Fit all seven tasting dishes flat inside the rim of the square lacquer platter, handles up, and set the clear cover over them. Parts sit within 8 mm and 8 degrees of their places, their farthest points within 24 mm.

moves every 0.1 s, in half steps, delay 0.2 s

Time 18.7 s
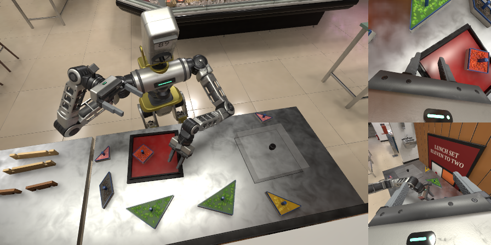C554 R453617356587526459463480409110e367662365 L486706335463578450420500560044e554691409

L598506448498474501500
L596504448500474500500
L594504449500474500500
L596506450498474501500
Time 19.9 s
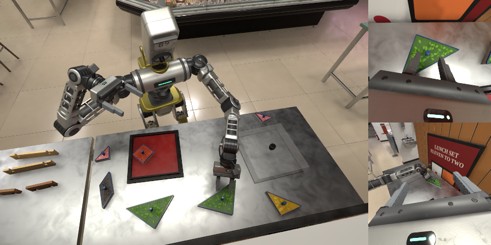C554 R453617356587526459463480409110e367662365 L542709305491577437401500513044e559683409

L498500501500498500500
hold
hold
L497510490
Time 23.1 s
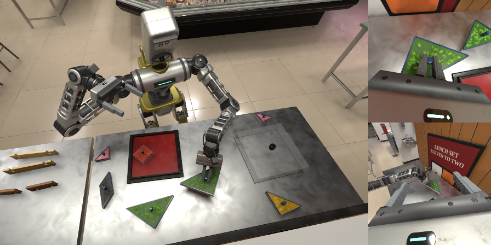C554 R453617356587526459463480409110e366662365 L519704318486577437403500523013e560687412

L421500572501512502500
L421500572500512500500
L418500571500512500500
L420500570500510500500
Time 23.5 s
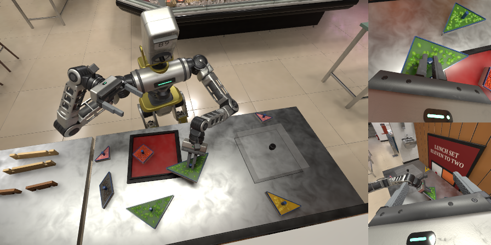C554 R453617356587526459463480409110e366662365 L502704334481577439405500530013e559692414

L421500572500510500500
L421498572500512500500
L420498570501512502500
L420498570501512502500
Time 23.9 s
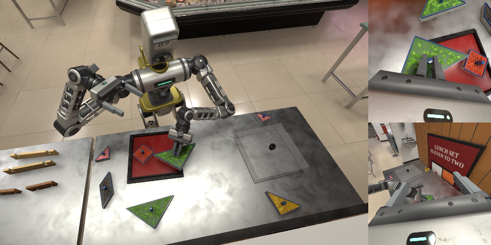C554 R453617356587526459463480409110e366662365 L484704350476577440407501538013e555695412

L422500572500512500500
L424500569500510500500e455492473
L432504561500508500500e460480470
L444508551500508500500e472474473
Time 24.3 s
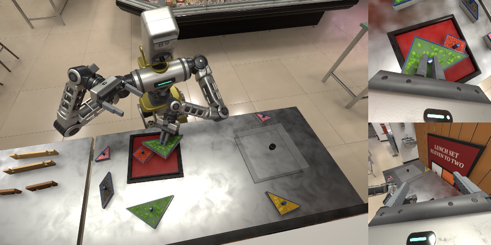C554 R453617356587526459463480409110e366662365 L467704366471577443411500546013e545697408

L462510536500506500500e481484483
L479510520500504500500e488498495
L491508511e496502499
hold
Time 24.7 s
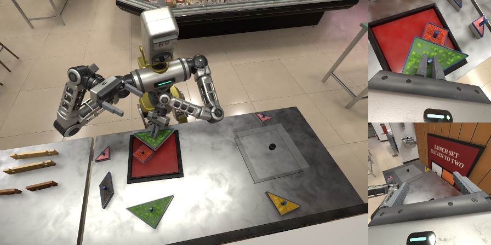C554 R453617356587526459463480409110e366662365 L454706377468577444414501551013e538693403

L500498500
hold
hold
hold
L500502500
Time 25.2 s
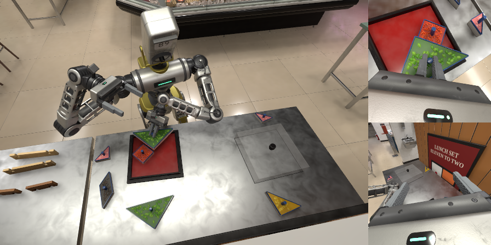C554 R453617356587526459463480409110e366662365 L453707378467577445414500551013e537693403

L500508500
L500512500
L502514499
L502516499
L501520502
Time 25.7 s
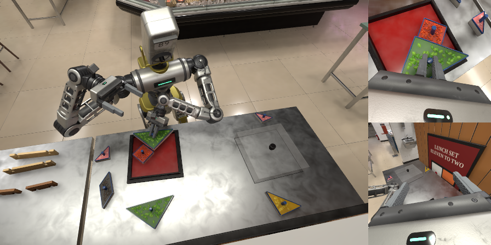C554 R453617356587526459463480409110e366662365 L453709378467577445414500551013e537694403

L499520502
L500516500
L500512500
L500508500
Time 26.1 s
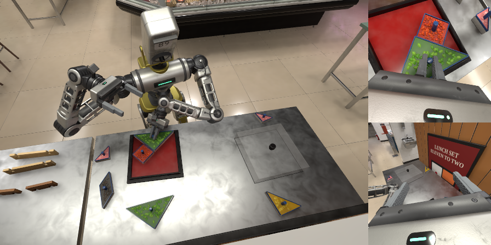C554 R453617356587526459463480409110e366662365 L453714378467577445414500551013e539696405

hold
hold
L500502500500500500531
hold
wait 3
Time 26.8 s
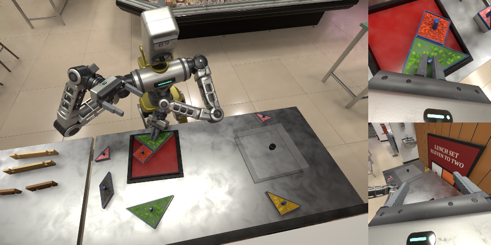C554 R453617357587526459463480409110e366662365 L453716378467577445414500551013e539697406

L500500500
hold
hold
L504488499
L508472498
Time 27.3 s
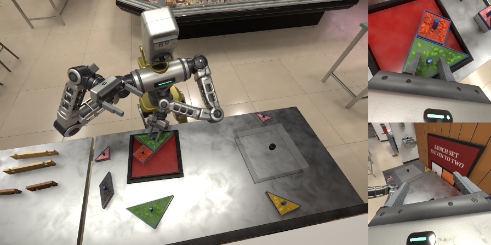C554 R453617356587526459463480409110e366662365 L453716378467577445414500551044e539697406

L515454496500498500500
L526444491500494500500
L554452479500484500500e537454490
L580468467500476500500e559454502
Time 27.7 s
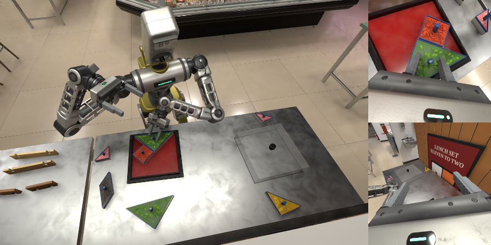C554 R453617356587526459463480409110e366662365 L455710377467577445414500551044e540694404

L592480464500470500500
L592490466500468500500
L593496468500468500500
L596500471500468500500
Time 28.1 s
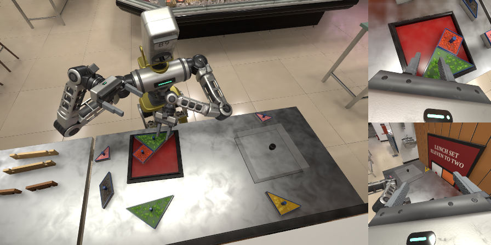C554 R453617356587526459463480409110e366662365 L470702371477577440407500536044e550687405

L595502475500468500500e557472532
L594502478499468498500e554466531
L595500482499468498500
L594500486500466500500
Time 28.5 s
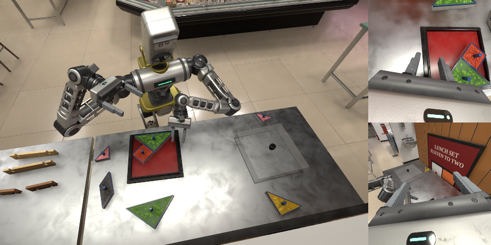C554 R453617356587526459463480409110e366662365 L491702365492577436401500512044e562684412

L593500491500466500500
L594500494500466500500
L595500498500466500500
L594500501500468500500
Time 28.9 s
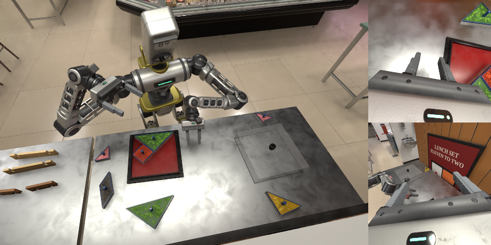C554 R453617357587526459463480409110e366662365 L512702361509576436401500487044e572682421

L591500506502468499500
L590500510502466499500
L591500514499466498500
L590500518499466498500
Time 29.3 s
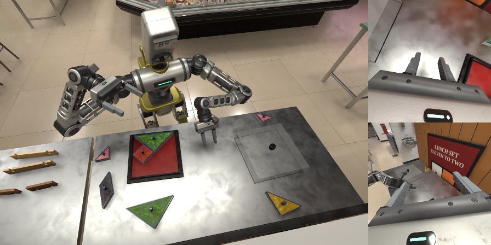C554 R453617357587526459463480409110e366662365 L533702362524577441408500462044e579681430

L589500523500466500500
L587500528500466500500e524486547
L586500534500466500500
L586500538500468500500
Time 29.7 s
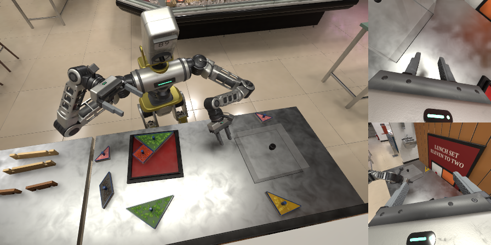C554 R453617356587526459463480409110e366662365 L554702366539577449421500439044e584679440

L583500545500468500500
L581500550500466500500
L578500557500468500500
L576500562501468498500
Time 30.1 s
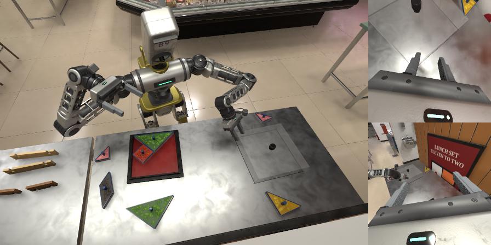C554 R453617356587526459463480409110e366662365 L573702374550577460438500421044e588676452

L573500567501468498500
L571500569500470500500
L569502574500470500500
L565506577500470500500
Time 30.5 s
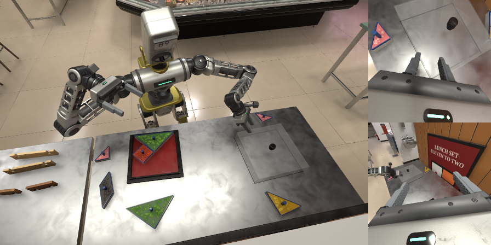C554 R453617356587526459463480409110e366662365 L590702388559577475460500408044e590672465

L563512578500472500500
L560516581500474500500
L552520573500476500500
L542522561500480500500
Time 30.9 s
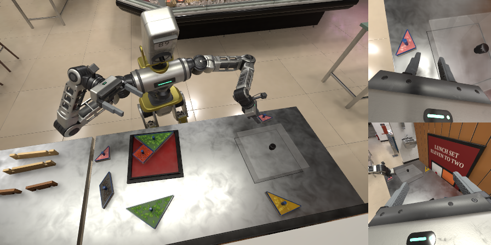C554 R453617356587526459463480409110e366662365 L605703405563577488482500402044e590665481

L528520542500486500500
L516516527502492499500
L508508512
hold
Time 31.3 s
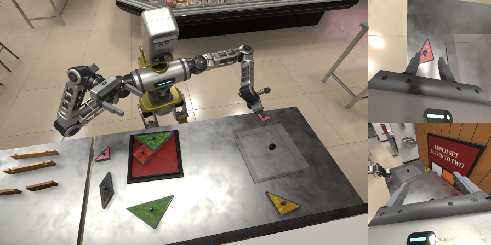C554 R453617357587526459463480409110e366662365 L614708418564577498497500400044e587658491

hold
hold
L508512500
L519524501
L525534501
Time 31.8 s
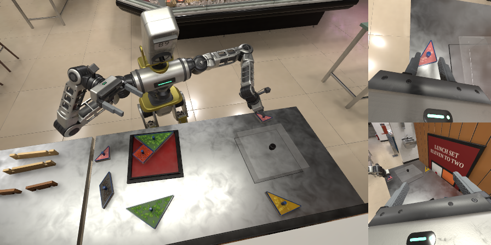C554 R453617356587526459463480409110e366662365 L615709420564576499498500400044e587657492

L525540501498500501500
L519536501
L513526501
L504514501
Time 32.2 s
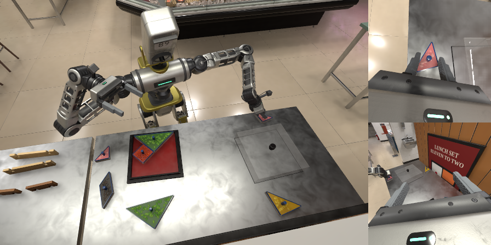C554 R453617356587526459463480409110e366662365 L620716420564577499498500400044e587658491

hold
hold
L500498500500500500460
L502500499500500500460
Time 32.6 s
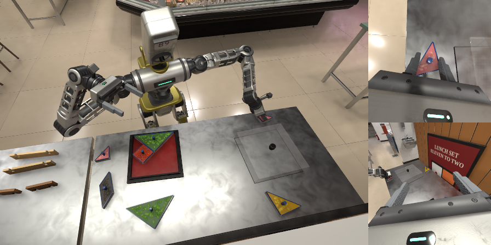C554 R453617356587526459463480409110e366662365 L622720420564577499498500400044e587659491

L502500499500500500471
L500500500
hold
hold
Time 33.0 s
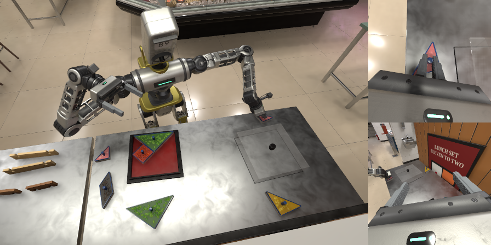C554 R453617356587526459463480409110e366662365 L622719420564577499498500400013e587659491

L500486500
L499470498
L499448498
L496432495500502500500
L478424475500512500500
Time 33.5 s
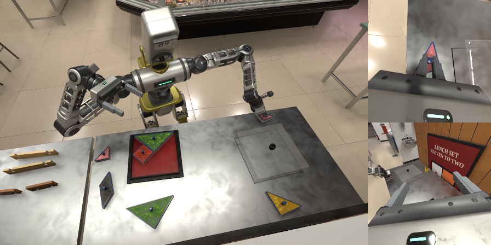C554 R453617356587526459463480409110e366662365 L622715420564577498498500400013e587658491

L460430455500522500500
L446450442500528500500
L439470436500532500500
L434486435500534500500
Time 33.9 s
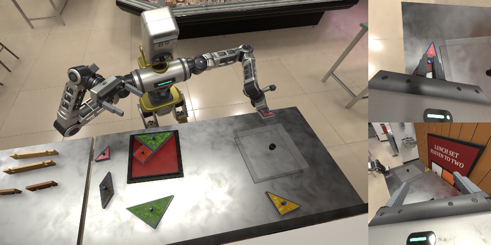C554 R453617356587526459463480409110e366662365 L616699413563577491486500401012e587657491

L434494435500534500500
L432498436500534500500
L431500438500534500500e508518454
L430500443500536500500e505518457
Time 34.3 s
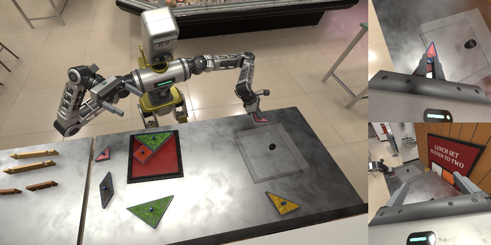C554 R453617357587526459463480409110e366662365 L601696399559577475461500408012e590663482

L428498443498536501500e502522456
L429500447500534500500
L427500448500534500500
L426500450500536500500
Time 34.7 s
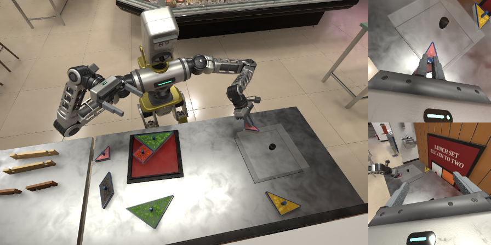C554 R453617357587526459463480409110e366662365 L585696386550577460438500421012e591668472

L426500452498536501500
L424500453498534501500
L423500455500534500500
L424500457500536500500
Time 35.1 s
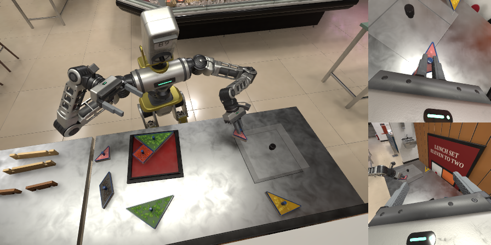C554 R453617357587526459463480409110e366662365 L569697375538577448419500441012e590673461

L424500459501536502500
L425498461501536502500e487506452
L423498461500536500500e487504452
L421500462498536501500e483506453
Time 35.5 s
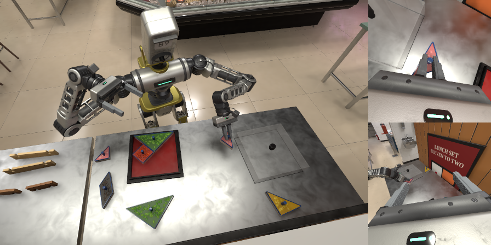C554 R453617357587526459463480409110e366662365 L551697366522577440406500465012e587677449

L423500463498534501500
L422498468500534500500
L420498468500536500500
L421500470500536500500
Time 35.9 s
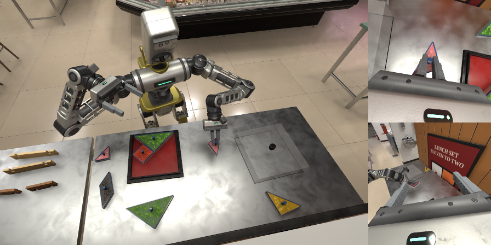C554 R453617356587526459463480409110e366662365 L534696357505577436400500492012e583678438

L422500472500536500500
L421500477500536500500
L419498479498534501500
L418498481499534502500
